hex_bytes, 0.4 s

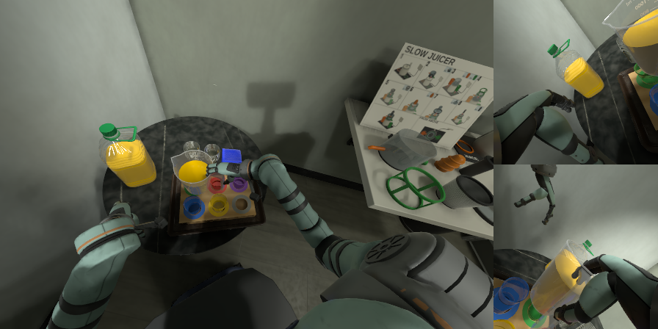R -19 517 272, -37 93 7, -89 -37 25, 51, tips 13 7 105, 18 71 106, 3 69 106. L -234 522 122, 0 100 0, 65 0 -76, 81, tips 13 10 103, 18 -89 104, 3 -89 105. Base. Head -29 39. Camera 1172, 14 83 55, 99 -16 0

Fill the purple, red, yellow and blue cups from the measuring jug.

7FB7FA8078008008008EA8008008008008008008008008007FB7FD80280080080000080080080080080080080080080094CA44508800800
